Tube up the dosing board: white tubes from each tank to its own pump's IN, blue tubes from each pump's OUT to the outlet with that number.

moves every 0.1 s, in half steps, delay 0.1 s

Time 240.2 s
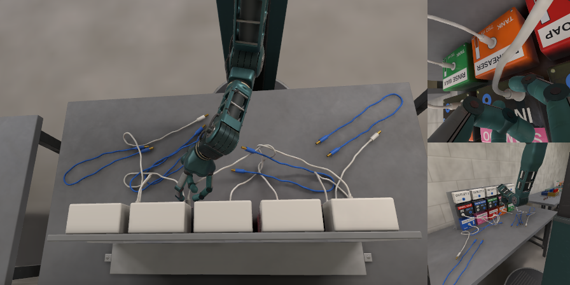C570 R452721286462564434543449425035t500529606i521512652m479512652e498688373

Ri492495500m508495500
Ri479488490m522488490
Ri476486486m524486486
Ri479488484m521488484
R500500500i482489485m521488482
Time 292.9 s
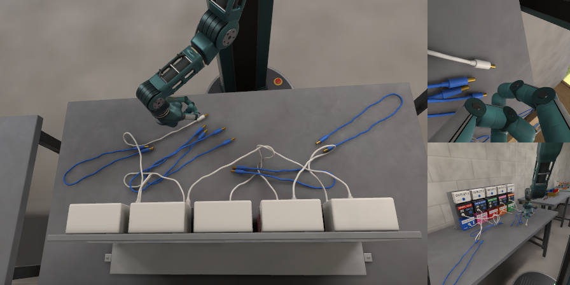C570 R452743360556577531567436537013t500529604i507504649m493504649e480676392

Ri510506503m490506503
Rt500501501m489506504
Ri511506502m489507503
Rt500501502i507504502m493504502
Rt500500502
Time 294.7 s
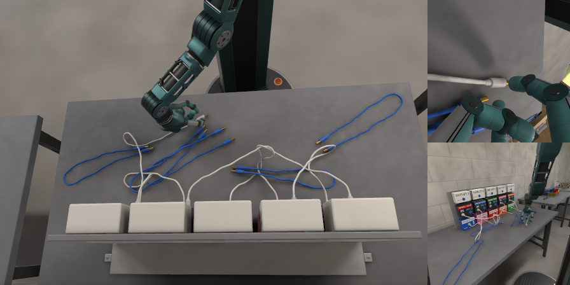C570 R451756360556576532567435537034t500529607i520512653m480512653e475673388

R500520500
R500512500
R500506500
hold
hold
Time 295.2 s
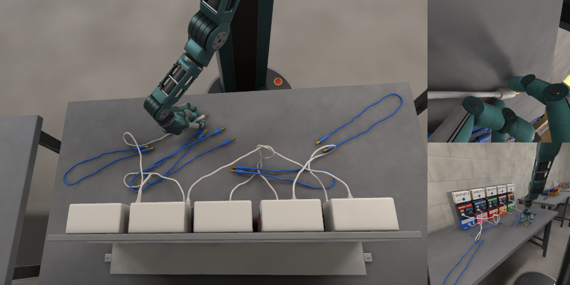C570 R451760360556576531567436537034t500529607i520512653m480512653e473671387

hold
Ri490494498m510494498
Ri489494497m511494497
Ri489494497m512493496
Ri488493495m513493494
Ri488493494m513492493
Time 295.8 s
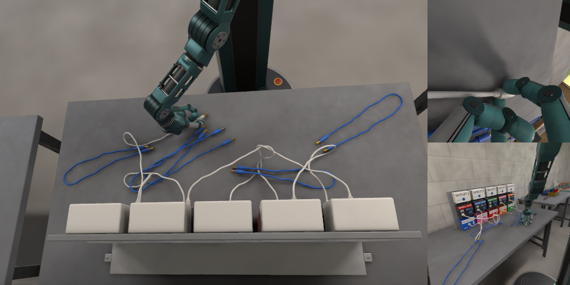C570 R451760360556577531567436537024t500529607i513508651m486508652e473671387

R500504500i488493494
hold
hold
Rt500500499
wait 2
Rt500500501
R500502500
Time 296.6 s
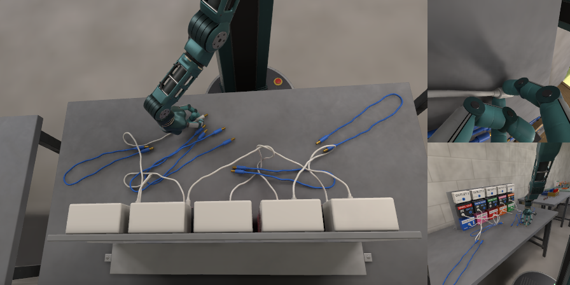C570 R451760360556576532567435537022t500529606i512507651m488507651e473671387

R500488500
R500470500
R500446498
R500428500
R500430500500498500500
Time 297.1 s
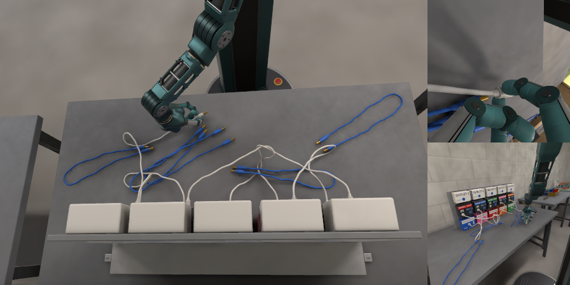C570 R451752360556577531567436537021t500529607i512507651m488507651e477674390

R500446502
R502472500
R500490500
hold
hold
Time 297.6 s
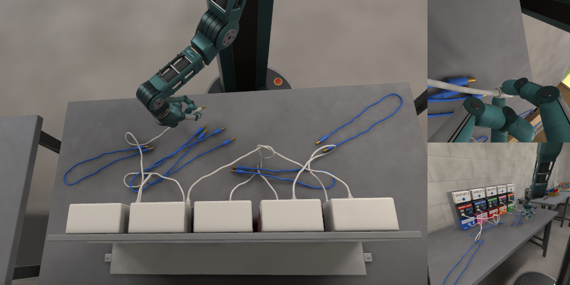C570 R451743360556577532567436538021t500529607i512507651m488507651e480676392

hold
R509488489500516502500
R518476475502532506500
R529464464501546510500
R535456456501556512500
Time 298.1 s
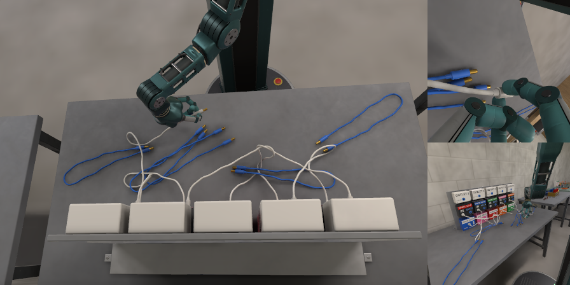C570 R454738356558579521575439524021t500529607i512507651m488507651e482677393

R538450451499564512500
R540450447497568512500
R540452447493568512500
R540454447491566509500
R540456445489566509500
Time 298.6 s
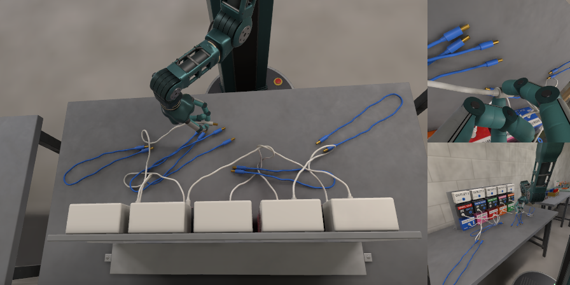C570 R464726341550585485582448479021t500529607i512507651m488507651e491681396

R540460443487564509500
R540464443485560511500
R540468443483556511500
R538472443481556509500
R536476442481554509500
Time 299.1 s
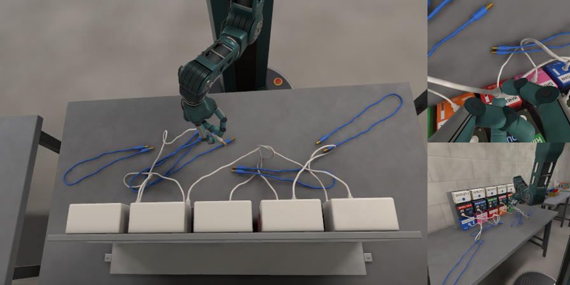C570 R474717326525584452567449445021t500529607i512507651m488507651e499683399

R536482440481552509500
R537488438483550509500
R537496438485548509500
R537500436487548509500
R535508430491548511500
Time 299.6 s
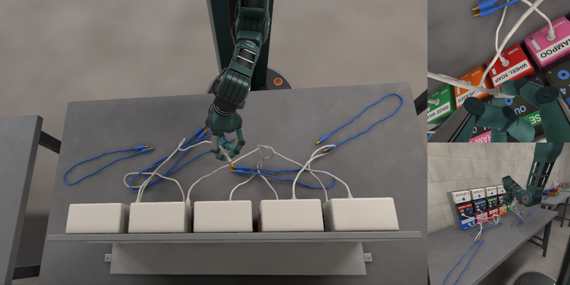C570 R482714311496578438545446429021t500529607i511507651m488507651e503682396

R535512428493546514500
R531514432495536512500
R524516442495526510500
R516518451498516506500
R511518459
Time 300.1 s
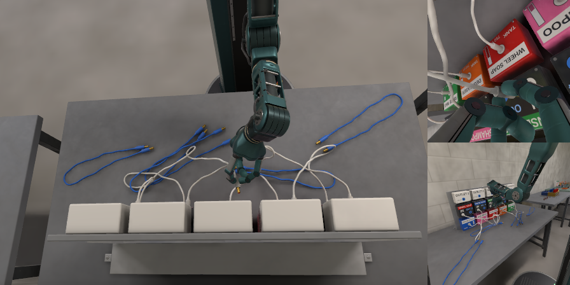C570 R489718294468573440526446420021t500529607i511506651m488507651e509677382

R504514466
R504512476
R501506486
hold
R500500500
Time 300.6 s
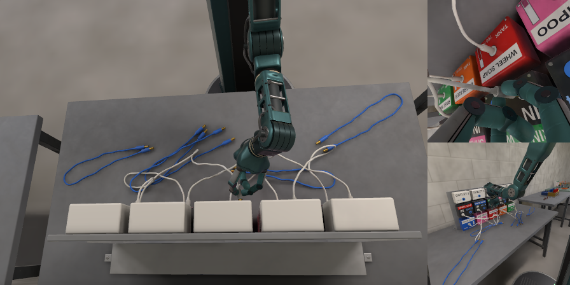C570 R490721288467573440525446420020t500529607i511506651m488507651e510673374

hold
hold
R483492515498506504500
R464482529496514506500
R446474548493520510500
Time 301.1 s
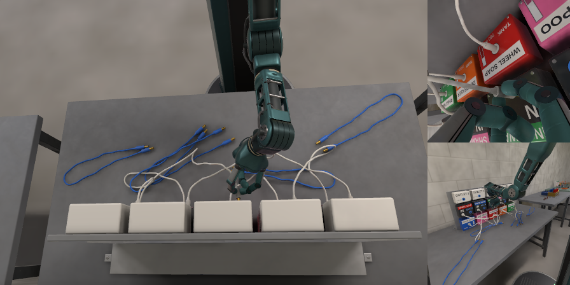C570 R486719291463571440523445420021t500529607i511506651m488507651e510675377

R435470562493524510500
R425476573495526512500
R418484576497526512500
R420504578503524514500
R426522577511520515500
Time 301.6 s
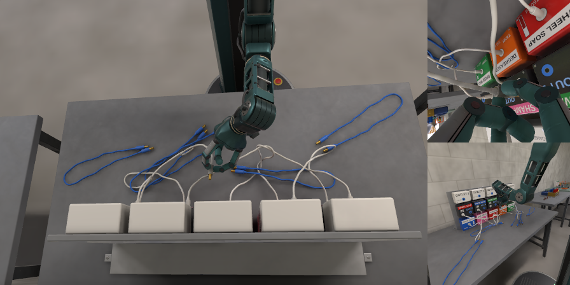C570 R467714309444565448511444418020t500529607i511506651m488507651e506680389

R439536570519516513500
R448544560521514510500
R458544549522512506500
R465540542522510504500
R474532532518508503500
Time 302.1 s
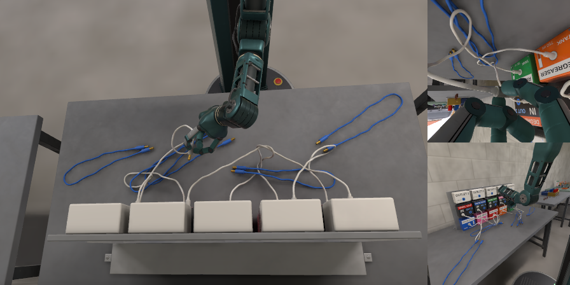C570 R453725325434568467505460408021t500529607i511506651m488507651e504681392

R480524525514506501500
R489514513508502501500
R496504506
hold
hold
